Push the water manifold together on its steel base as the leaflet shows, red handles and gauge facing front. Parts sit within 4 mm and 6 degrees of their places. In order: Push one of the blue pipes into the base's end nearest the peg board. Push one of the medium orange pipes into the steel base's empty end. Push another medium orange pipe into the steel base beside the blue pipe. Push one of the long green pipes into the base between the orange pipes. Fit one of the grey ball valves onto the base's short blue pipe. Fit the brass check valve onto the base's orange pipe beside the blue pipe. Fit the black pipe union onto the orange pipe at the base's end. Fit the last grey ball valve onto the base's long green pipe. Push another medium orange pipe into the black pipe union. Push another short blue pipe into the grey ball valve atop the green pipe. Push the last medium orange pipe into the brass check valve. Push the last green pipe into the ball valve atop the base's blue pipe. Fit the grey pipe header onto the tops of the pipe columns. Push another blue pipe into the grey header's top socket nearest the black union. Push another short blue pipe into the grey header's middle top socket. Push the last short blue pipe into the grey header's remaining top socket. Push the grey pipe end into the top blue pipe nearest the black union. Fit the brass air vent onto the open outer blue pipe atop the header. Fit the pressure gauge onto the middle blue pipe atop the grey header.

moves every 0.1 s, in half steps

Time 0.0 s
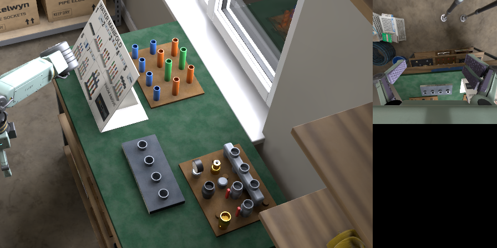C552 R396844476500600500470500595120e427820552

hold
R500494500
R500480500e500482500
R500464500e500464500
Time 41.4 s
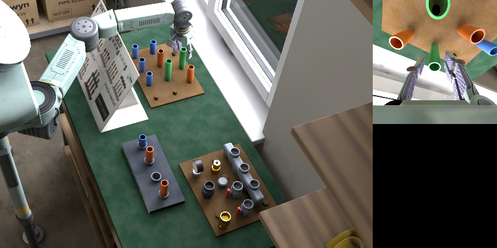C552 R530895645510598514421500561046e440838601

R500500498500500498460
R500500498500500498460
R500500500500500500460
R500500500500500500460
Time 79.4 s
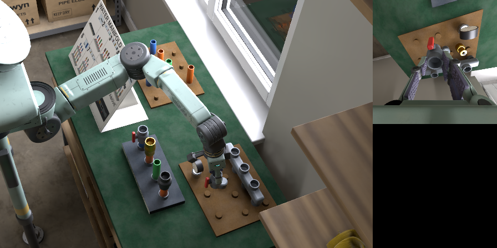C552 R554880493519598503485500599033e485824562

R409466545500502502500
R408466542500502502500
R407466534500502502500
R403466525502502502500e447494550
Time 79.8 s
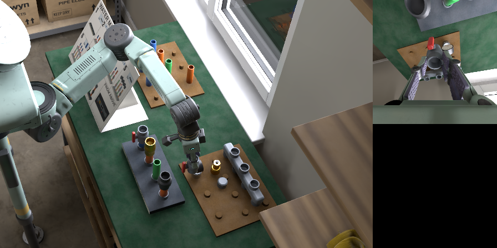C552 R534872502520598502486501599033e472818576

R402468521e458512544
R405470517e459510539
R411474514499500504500e457498532
R431484510e465494523
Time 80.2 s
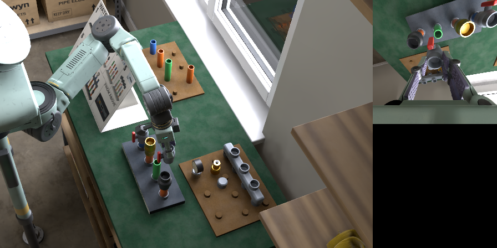C552 R514866506519598502487500599033e462819585

R454492507
R477498503
R492500500
hold
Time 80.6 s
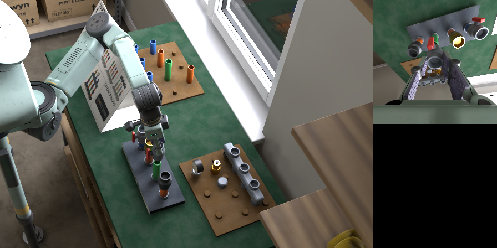C552 R507865507518598502487500599033e459819587

hold
R500520500500502500500
R500538500
R498540500
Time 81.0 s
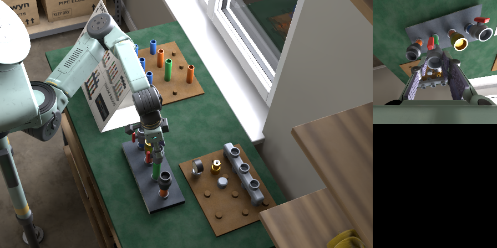C552 R507870507518598502488500599033e459820587

R500532500
R500526500
R500524500
R500522500
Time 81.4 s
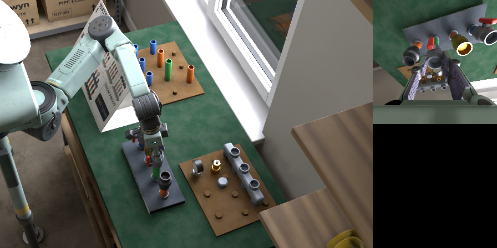C552 R507876507518598502488500599033e460823588

R500520500
R500512500
hold
hold
R500504500500500502514
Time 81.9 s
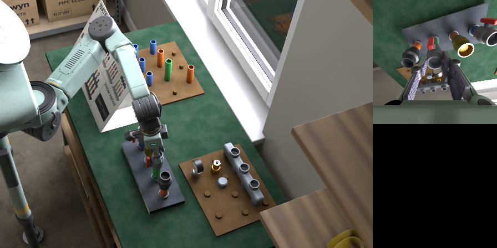C552 R507877507518598502488500599033e460824588

R500502500
R500500500
hold
hold
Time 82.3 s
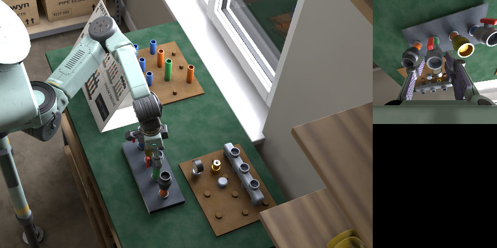C552 R507877507517598502488500599047e460824588

hold
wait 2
R500476500
R501456504
R507460528500498500500
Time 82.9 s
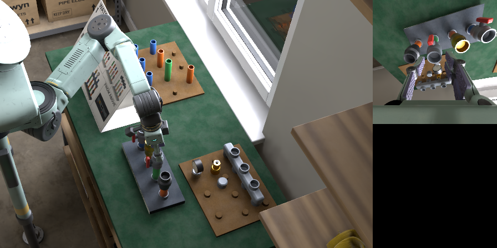C552 R508871508518598502488500599047e459822588

R513476554500496500500
R521486576498494502500
R526492593500492502500
R527498599500492502500
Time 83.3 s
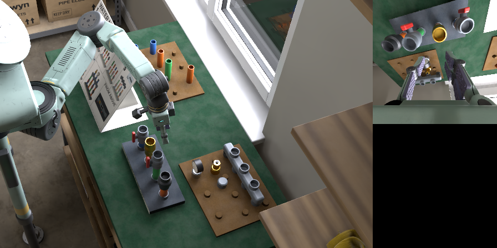C552 R512868525516599502483501599047e450825594

R526500603499490504500
R526504603499488504500
R526508601499488504500
R526514601499484504500
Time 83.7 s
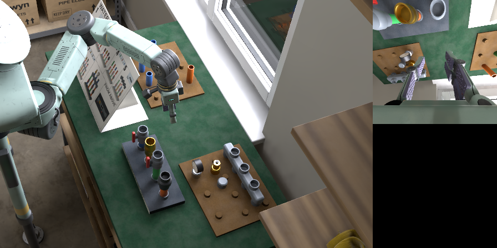C552 R518870548513599501474502597047e440830599

R526520601499480506500
R525522599501482506500
R526522601501484504500
R526520601499486504500
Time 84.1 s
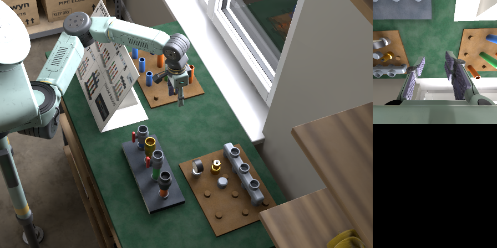C552 R524874570508600502462502592047e437833601

R525518597499486504500
R525518597499482504500
R526520601499478506500
R527520599499480506500
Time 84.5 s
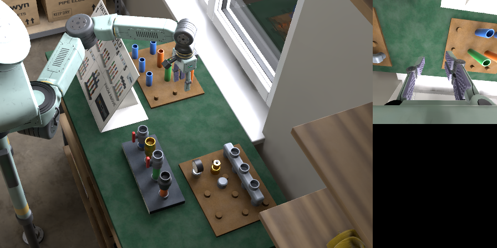C552 R529879591503600500449502586047e438835601

R527520599501484504500
R527520599502488502500
R527520599502490502500
R526520593502492500500
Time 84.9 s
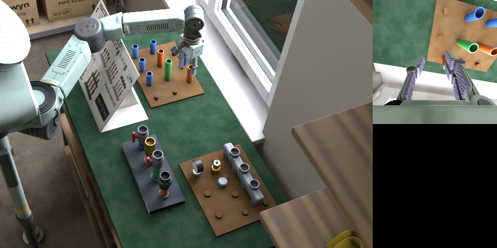C552 R534883613500600500442501581047e445837599

R525518585502494500500
R519516565502496500500
R513516544502498500500
R508508520
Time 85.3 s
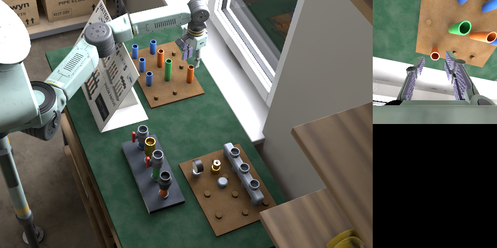C552 R537887626500600499440500580047e453838595

hold
hold
R500500500
hold
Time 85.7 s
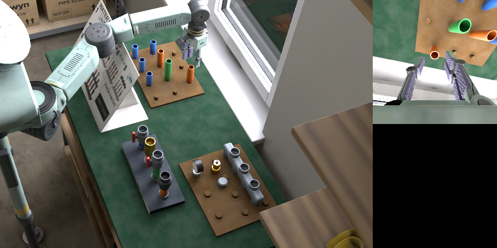C552 R538886626500600500440500580047e454838595

Re496488499
Re501470496
Re499464494
Re499466494
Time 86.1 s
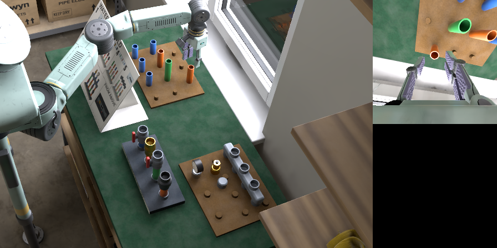C552 R538887626500600500440500580047e454833594

Re500464492
hold
hold
hold
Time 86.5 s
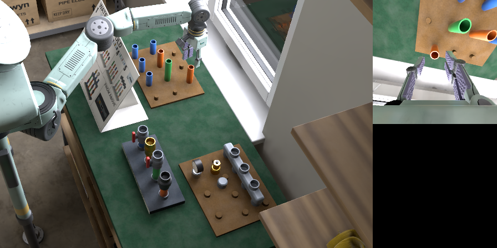C552 R538886626500600500440500580047e454829593

R502520500
R502540500
R500552498500498500500
R498550500
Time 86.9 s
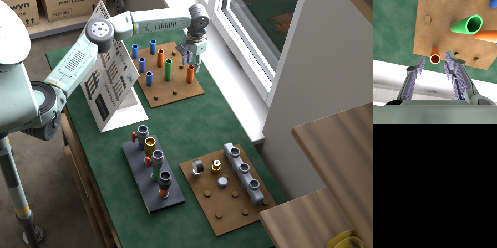C552 R538895626500600500439500579047e453832594

R500544500
R500534500
R500520500
hold
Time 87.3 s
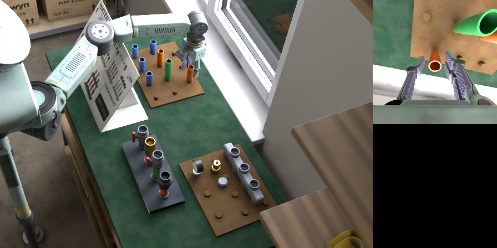C552 R538901626500600500439500579047e453836595

hold
R500498500500500500460
R500498500500500500460
R500500500500500500460
